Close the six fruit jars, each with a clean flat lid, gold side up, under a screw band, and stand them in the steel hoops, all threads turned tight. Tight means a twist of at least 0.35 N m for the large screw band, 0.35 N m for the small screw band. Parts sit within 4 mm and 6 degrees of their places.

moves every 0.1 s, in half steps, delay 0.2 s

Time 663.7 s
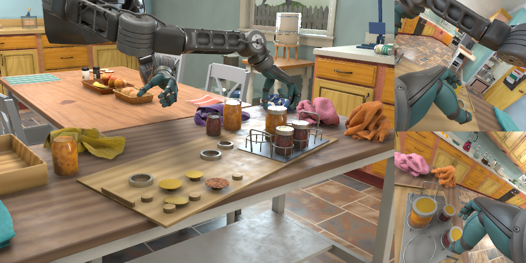C517 R566578585500600500599500511069t515505624i524588626m506588625r490540566e461519543 L466567575447535422417499556071t515496624i521411626m504411625r487410622e451574710

B501499461
L496502501500500500500 B500500448
B500500438
B500500432
B500500429
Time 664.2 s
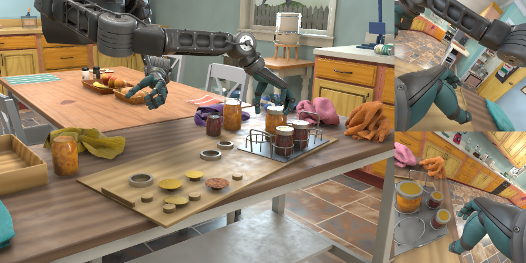C517 R552577555500600500600500493069t515505624i524588626m506588625r490540566e443519535 L451566563434534433428500570071t515496624i521411626m504411625r487410622e459574701

B500500431
B500500437
L500500502 B500500447
B500500459
B500500474
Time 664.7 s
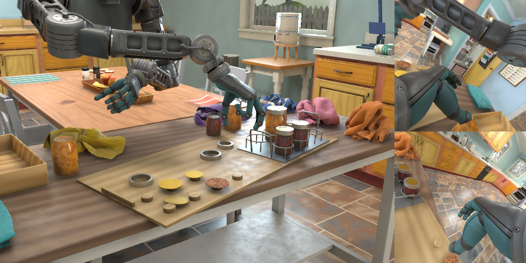C517 R528577525500600500596500471069t515505624i524588626m506588625r490540566e414519529 L430566555421534449445500584071t515496624i521411626m504411625r487410622e470574686

B500500489
hold
hold
hold
hold
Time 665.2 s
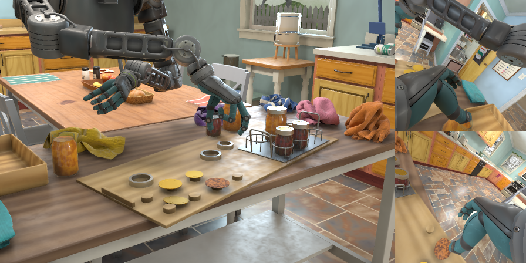C517 R522577520500600500594500467069t515505624i524588626m506588625r490540566e408519529 L426566554419534452449500586071t515496624i521411626m504411625r487410622e471574683

hold
Rt500499500i499502500m500494499
Rt500493500i497508500m499478490
Rt500487500i494514499m499463472
Rt500485499i494514498m500465460
Rt500490498i495508498m501480462
Ri497503499m501493478
